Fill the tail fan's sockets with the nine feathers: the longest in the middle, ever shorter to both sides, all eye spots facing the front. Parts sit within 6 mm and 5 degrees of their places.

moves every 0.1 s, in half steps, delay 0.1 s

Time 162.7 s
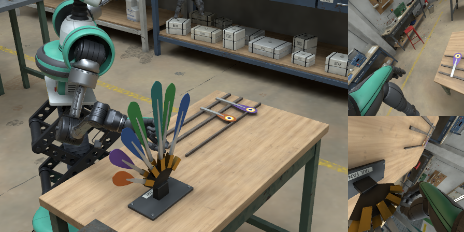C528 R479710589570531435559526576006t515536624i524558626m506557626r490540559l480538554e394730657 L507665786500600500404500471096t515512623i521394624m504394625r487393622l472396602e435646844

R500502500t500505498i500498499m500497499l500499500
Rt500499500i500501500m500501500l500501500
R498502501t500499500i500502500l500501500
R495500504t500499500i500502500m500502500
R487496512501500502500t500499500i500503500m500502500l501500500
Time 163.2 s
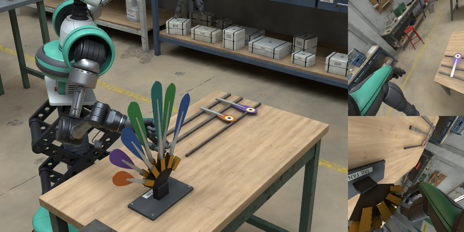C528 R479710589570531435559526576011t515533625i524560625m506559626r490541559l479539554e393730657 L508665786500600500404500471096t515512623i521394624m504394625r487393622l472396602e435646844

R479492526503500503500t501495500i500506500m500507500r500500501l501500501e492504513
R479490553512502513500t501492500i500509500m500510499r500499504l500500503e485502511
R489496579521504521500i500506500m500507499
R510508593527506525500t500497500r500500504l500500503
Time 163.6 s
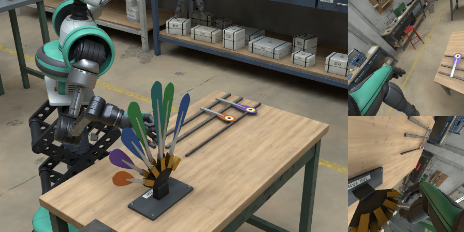C528 R475709599566542437558524577027t515526625i524568625m506568626r490540562l479538557e390731659 L507665786500600500404500471096t515512623i521394624m504394625r487393622l472396602e435646844

R530516597529506526500r500500502
R543522598529506526500r500500502
R549524596527504525500r500500502l500501501
R551524597526504523500
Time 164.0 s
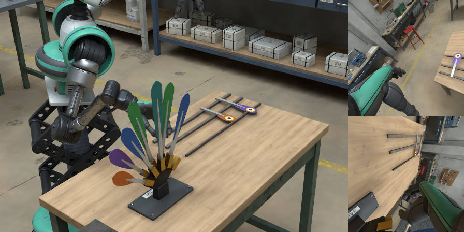C528 R483714620553565445558520579028t515525625i524568625m506568625r490540565l479539559e391729656 L508665786500600500404500471096t515512623i521394624m504394625r487393622l472396602e435646844

R551522597526504521500
R549522598526506521500
R549520598524506522500
R550518600524504522500e561492473
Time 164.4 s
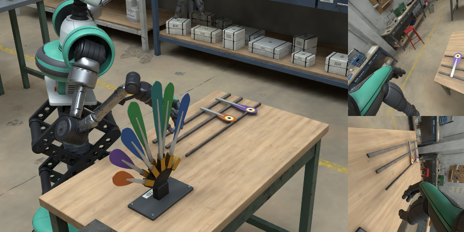C528 R493720640539581456558515580028t515525625i524568625m506568625r490540566l479539559e399727650 L507665786500600500404500471096t515512623i521394624m504394625r487393622l472396602e435646844

R550516600526504521500
R549516598526504521500
R549514598526504521500
R548512600526506521500
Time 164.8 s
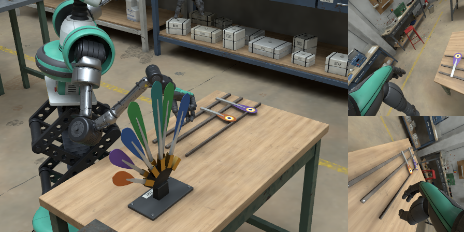C528 R502724662524592470558511581028t515525625i524568625m506568625r490540566l479539559e413724645 L508665786500600500404500471096t515512623i521394624m504394625r487393622l472396602e435646844

R548508600526506521500
R548506600525504519500
R549506602525504519500e581488512
R549506602526504521500e582492522
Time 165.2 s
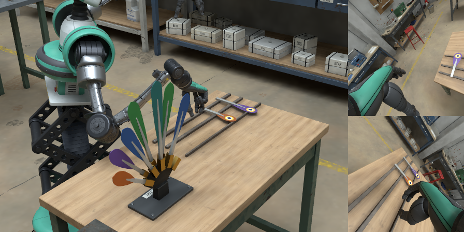C528 R511726683508599485560507580028t515525625i524568625m506568625r490540566l479539559e430720644 L508665786500600500404500471096t515512623i521394624m504394625r487393622l472396602e435646844

R551506602526506521500e580496534
R551510602526506521500e574502544
R550514600527506521500e568510556
R547528596529506520500
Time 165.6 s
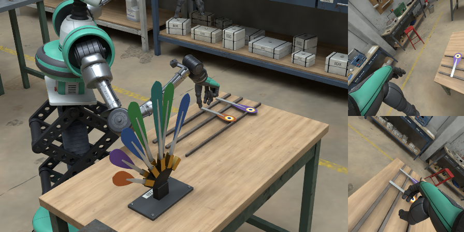C528 R521728704491600502562504578028t515525625i524568625m506568625r490540566l479539559e446720653 L508665786500600500404500471096t515512623i521394624m504394625r487393622l472396602e435646844

R545540589527506521500
R532546561522504518500
R516542533516502512500
R506528513
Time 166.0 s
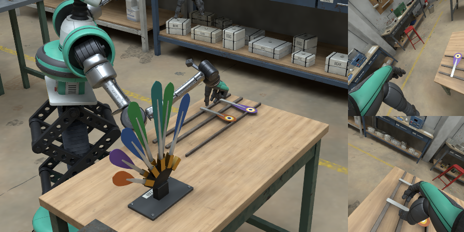C528 R527737718478596517564501577028t515525625i524568625m506568625r490540566l479539559e452723663 L508665786500600500404500471096t515512623i521394624m504394625r487393622l472396602e435646844

hold
hold
R500498500502500499500
hold
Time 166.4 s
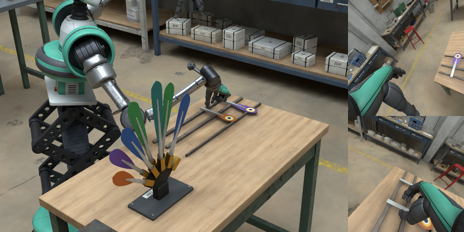C528 R527738719478596518564500577028t515525625i524568625m506568625r490540566l479539559e452724663 L508665786500600500404500471096t515512623i521394624m504394625r487393622l472396602e435646844

hold
R500514500t500503500i500497500m500497500
R498530501500502500500t500506500i500495500m500495500
R498538501i500495500m500495500
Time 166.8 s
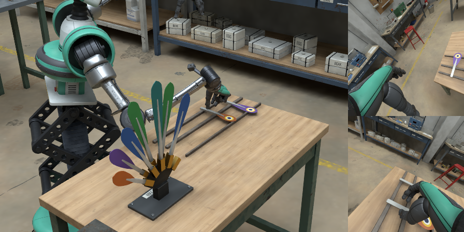C528 R527741719478596519564500577022t515528625i524565625m506566625r490540566l479539559e450725663 L508665786500600500404500471096t515512623i521394624m504394625r487393622l472396602e435646844

R500536500t500505500i500495500m500495500
R500524500t500505500i500495500m500495500
R500514500t500505500i500495500m500495500
Rt500505500i500495500m500495500
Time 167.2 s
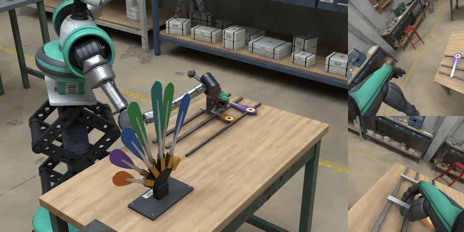C528 R527747719478596519564500576010t516534625i524559626m506560626r490540566l479539559e449726663 L508665786500600500404500471096t515512623i521394624m504394625r487393622l472396602e435646844

Rt499500500i500494500m500499500
Rt500507497i499497498m500497498r500500499
Rt501515494i498494497m500494496r500500497l500500498
Rt502522492i498493497m500491496l501500497
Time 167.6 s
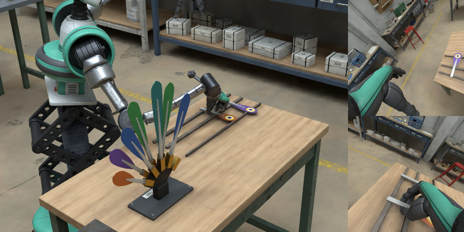C528 R527747719478596519564500576008t515535624i524558625m506558625r490540565l478539559e449726663 L508665786500600500404500471096t515512623i521394624m504394625r487393622l472396602e435646844

Rt502519493i498491497r500500497
Rt501513496i499494498m499494498r500500497l501501498
Rt501512496i499493497m499494497r500500497l501500498
Rl501498498
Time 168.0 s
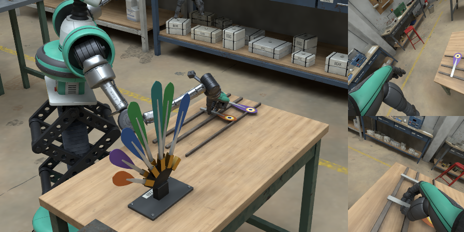C528 R527747719478596519564500576007t515536624i523558625m506558625r490540561l479540555e449726663 L508665786500600500404500471096t515512623i521394624m504394625r487393622l472396602e435646844

Rl501498499
hold
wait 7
R499478498494500494500
R498456494488500487500
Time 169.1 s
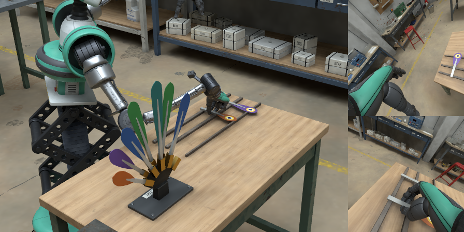C528 R527747719478596518565500576007t515536624i524558625m506558625r491540560l480538554e449726663 L508665786500600500404500471096t515512623i521394624m504394625r487393622l472396602e435646844

R495444485481498481500
R492446473474494479500
R485454459471490482500
R479466448468486485500
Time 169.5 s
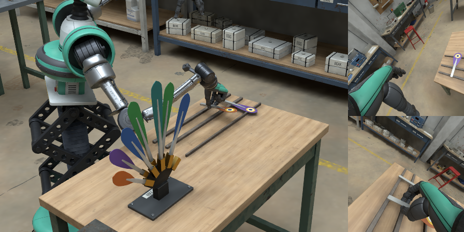C528 R526736714491600503563503578007t515536624i524558625m506558625r491540560l480538554e449721657 L508665786500600500404500471096t515512623i521394624m504394625r487393622l472396602e435646844

R475478439467484489500
R471484434468484491500
R470486430468484491500
R469488428466482492500
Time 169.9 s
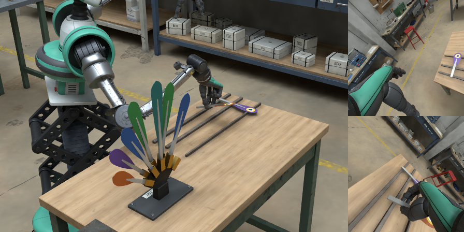C528 R522732700501598480555516582007t515536624i524558625m506558625r491540560l480538554e446715647 L508665786500600500404500471096t515512623i521394624m504394625r487393622l472396602e435646844

R471490427467482494500
R471490427467484494500e467474462
R473488427468484493500
R475486426468484491500
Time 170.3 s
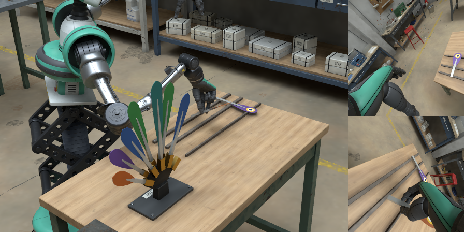C528 R516729684510590458546533582007t515536624i524558625m506558625r491540560l480538554e439709639 L508665786500600500404500471096t515512623i521394624m504394625r487393622l472396602e435646844

R477484426468484491500
R477484426468484491500
R479482425467484489500
R479480425467484489500
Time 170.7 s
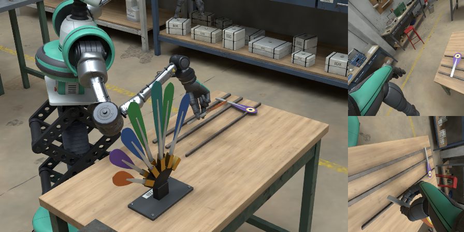C528 R512726668522578441540548578007t515536624i524558625m506558625r491540560l480538554e429707634 L508665786500600500404500471096t515512623i521394624m504394625r487393622l472396602e435646844

R477480426467484487500
R476480424467484487500
R473478420467484487500
R470476417469486487500
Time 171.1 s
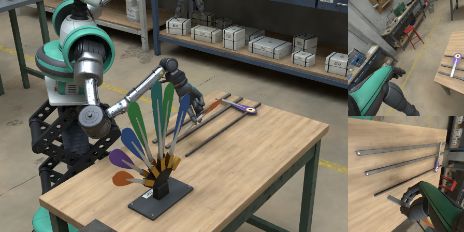C528 R508721651536560428536562570007t515536624i524558625m506558625r491540560l480538554e416710634 L508665786500600500404500471096t515512623i521394624m504394625r487393622l472396602e435646844

R464476413469486487500
R461478409469486487500
R460480406469486489500
R465482402471486488500
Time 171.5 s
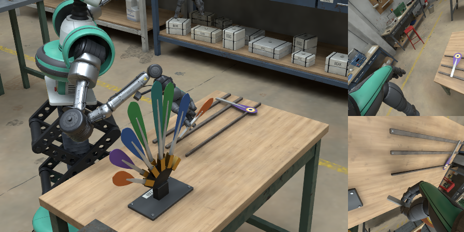C528 R501716632549539422536572559007t515536624i524558625m506558625r491540560l480538554e398714638 L508665786500600500404500471096t515512623i521394624m504394625r487393622l472396602e435646844

R480486397476488491500
R498492400481490491500
R515498420488494495500
R521502447493498498500
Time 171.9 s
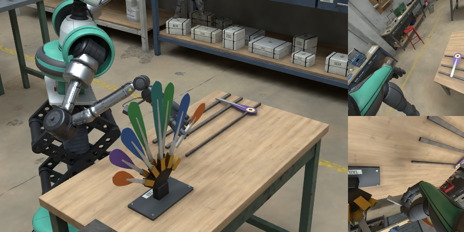C528 R498713612558523421537579550007t515536624i524558625m506558625r491540560l480538554e389714641 L507665786500600500404500471096t515512623i521394624m504394625r487393622l472396602e435646844

R518502476
R506500494
hold
hold
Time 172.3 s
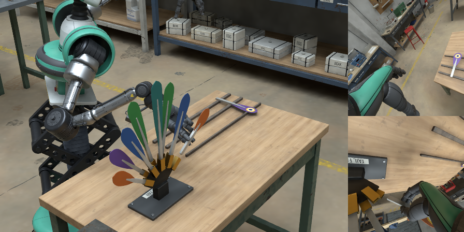C528 R501713607558521421537579548007t515536624i524558625m506558625r491540560l480538554e391713640 L508665786500600500404500471096t515512623i521394624m504394625r487393622l472396602e435646844

hold
R500500500
R497502497499498498500
R491506490499496496500
R488510487499496496500
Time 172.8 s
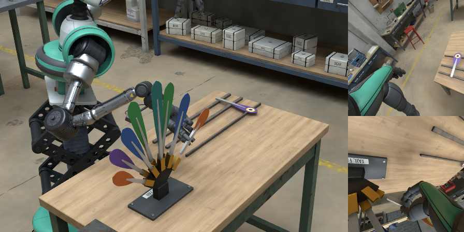C528 R500713606559521422537579549007t515536624i524558625m506558625r491540560l480538554e390714641 L508665786500600500404500471096t515512623i521394624m504394625r487393622l472396602e435646844

R490508488
R491508490500498500500
R490510488
R488514487
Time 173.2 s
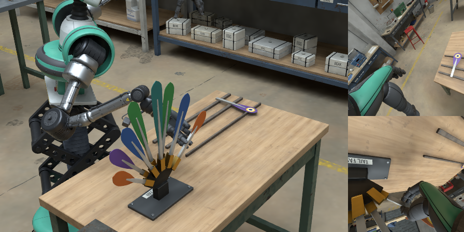C528 R498715604560520423537579549007t515536624i524558625m506558625r491540560l480538554e387714643 L508665786500600500404500471096t515512623i521394624m504394625r487393622l472396602e435646844

R486514483
R486516481
R484516482
R484514484
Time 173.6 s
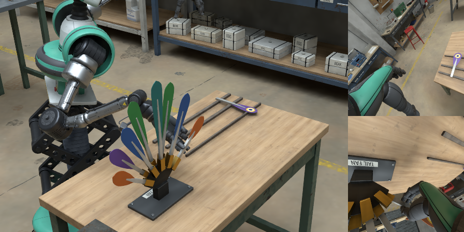C528 R496719600560520423537579549007t515536624i524558625m506559625r491540560l480538554e384715645 L507665786500600500404500471096t515512623i521394624m504394625r487393622l472396602e435646844

R489512487
R493508492
hold
hold
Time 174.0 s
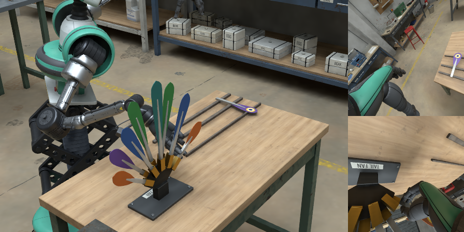C528 R493721598560519423537579549007t515536624i524558625m506559625r491540560l480538554e382715646 L507665786500600500404500471096t515512623i521394624m504394625r487393622l472396602e435646844

hold
R500500500t501506498i499497499m500497499l499500500
R499500498t500501500i500500501m500499500l500500501
R498500501t500499500i500501500m500501500l501500500
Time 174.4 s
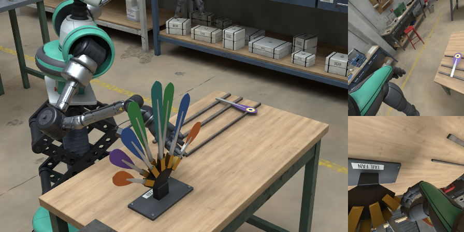C528 R493721598560520423537579549009t515535624i523559625m506559626r490540560l479538555e382715646 L508665786500600500404500471096t515512623i521394624m504394625r487393622l472396602e435646844

R495500504t500499500i500502500m500502500l501500500
R488498514503502501500t500498499i500502499m500502499
R482494531505502503500t500498500i500503500m500503500
R482494556515508508500t500492500i500508500m500507500r500500502l500500501
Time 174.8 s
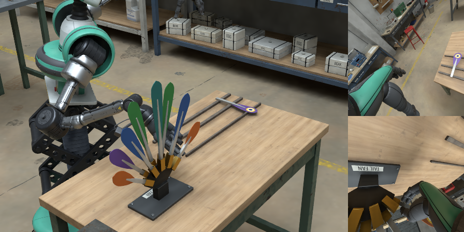C528 R491720601560521423537579550013t515533624i524561625m506562625r490540560l479538555e381715647 L508665786500600500404500471096t515512623i521394624m504394625r487393622l472396602e435646844

R487498579524514511500r500501504l500500503
R505504591531516513500
R521510594534516515500m500502500r499500503
R535512598534516516500l500500501
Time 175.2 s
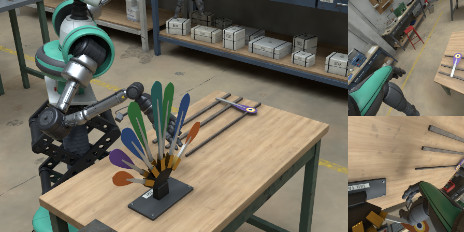C528 R491722619549542424536571561027t515526624i524568625m506568625r490540564l479538557e386715644 L507665786500600500404500471096t515512623i521394624m504394625r487393622l472396602e435646844

R540514601532518515500r500500502l500501501e588500466
R544514601532518515500
R544514601532516515500l500501501
R546514601531514513500
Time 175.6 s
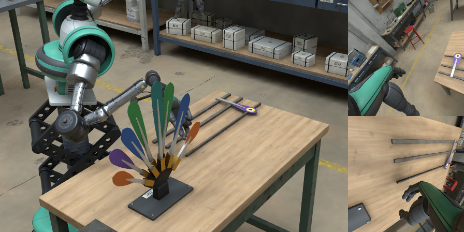C528 R499726640534563430536559572028t515526624i524568625m506568625r490540566l479539559e405714637 L508665786500600500404500471096t515512623i521394624m504394625r487393622l472396602e435646844

R546512601531516513500l500500501
R547510603531516513500
R547508603531514511500
R549506602531514511500
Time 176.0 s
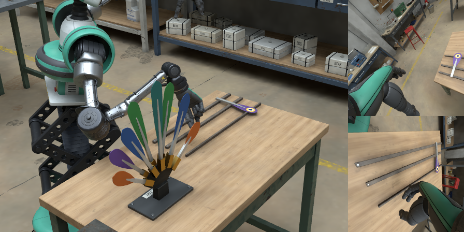C528 R508729662520579442539547579028t515526624i524568625m506568625r490540566l479539559e425709634 L508665786500600500404500471096t515512623i521394624m504394625r487393622l472396602e435646844

R548504600531514511500e584482514
R548502600531514511500e584492526
R549502602531514511500e580508540
R551500603531514511500
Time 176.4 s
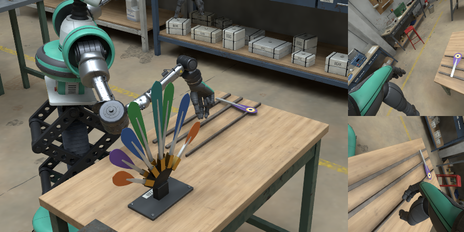C528 R517730683506590458544536582028t515526624i524568625m506568625r490540566l479539560e442707639 L507665786500600500404500471096t515512623i521394624m504394625r487393622l472396602e435646844

R552498605530514509500
R552496605530512509500
R551494603530512509500
R553494603530514509500
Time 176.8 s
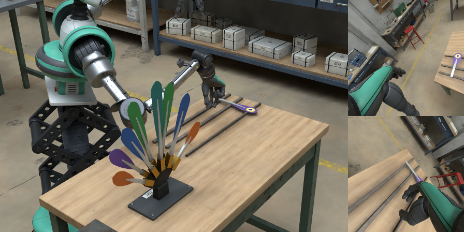C528 R527730704495597476550523584028t515526624i524568625m506568625r490540566l479539560e457711653 L508665786500600500404500471096t515512623i521394624m504394625r487393622l472396602e435646844

R554496605530514509500
R554500605531514511500
R553504603533514511500
R551518597533516511500
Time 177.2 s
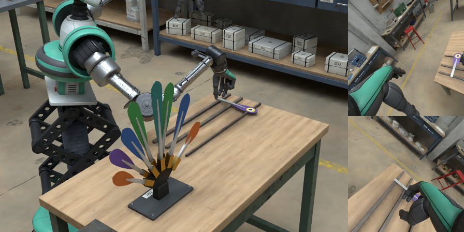C528 R538730726484599498557511581028t515526624i524568625m506568625r490540566l479539560e467713669 L508665786500600500404500471096t515512623i521394624m504394625r487393622l472396602e435646844

R546530588533516511500
R532540563528512508500
R520542536518508505500
R509528514511504501500
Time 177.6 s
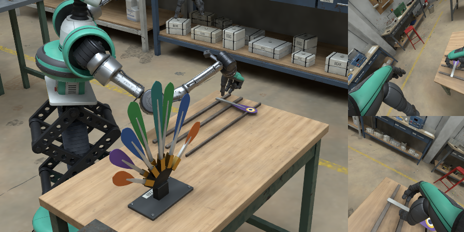C528 R545737740477596517563502577028t515526624i524568625m506568625r490540566l479539560e469715680 L508665786500600500404500471096t515512623i521394624m504394625r487393622l472396602e435646844

R501510504
hold
hold
R500516500t500502500i500498500m500497500
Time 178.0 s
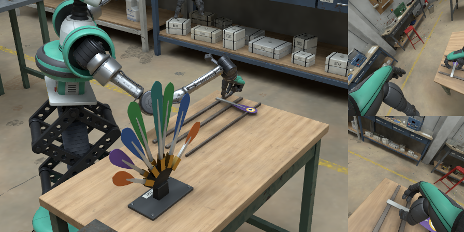C528 R545738740478596519564500577028t515526624i524568625m506568625r490540566l479539560e468716680 L508665786500600500404500471096t515512623i521394624m504394625r487393622l472396602e435646844

R500530500500502500500t500504500i500496500m500495500
R498538501i500496500m500495500
R500536500t500504500i500496500m500495500
R500526500t500503500i500496500m500495500
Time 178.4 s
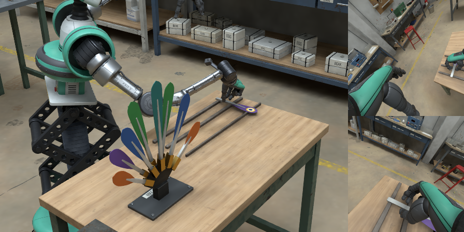C528 R545745740478596519565500576019t515530624i524564625m506563625r490540566l479539560e466718680 L508665786500600500404500471096t515512623i521394624m504394625r487393622l472396602e435646844

R500512500t500503500i500495500m500495500
R500504500t500503500i500495500m500495500
Rt500504500i500495500m500495500
Rt500504500i500495500m500499500
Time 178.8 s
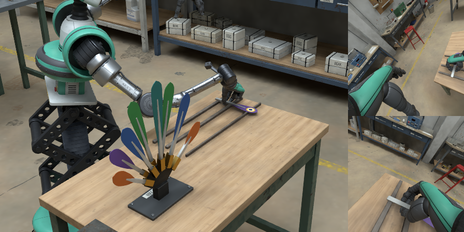C528 R545747740478596519565500576010t515533624i524558625m506557626r490540566l479539560e466719680 L508665786500600500404500471096t515512623i521394624m504394625r487393622l472396602e435646844

Rt500499500i500495500
Rt500504499i500498499m500496498
Rt501512496i499496498m500493497r500500498l500501498
Rt502520493i498494497m500491496r500500497l501500497
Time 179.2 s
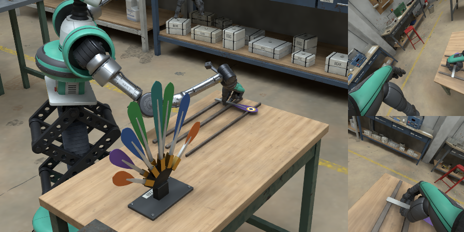C528 R545747740478596519565500576008t515533624i524556625m506556625r490540566l478539559e466719680 L508665786500600500404500471096t515512623i521394624m504394625r487393622l472396602e435646844

Rt502521493i498492497m499490496l501501497
Rt502519493r500500497l501501497
Ri498491496m499490495r500500497
Rr500500497l500500498
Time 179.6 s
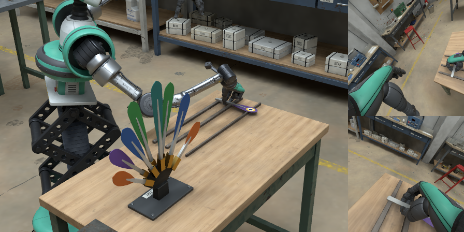C528 R545747740478596519565500576007t515534624i524556625m506556626r490540562l479540555e466719680 L508665786500600500404500471096t515512623i521394624m504394625r487393622l472396602e435646844

Rr500500497l500500498
hold
Rr500501498l501498500
hold
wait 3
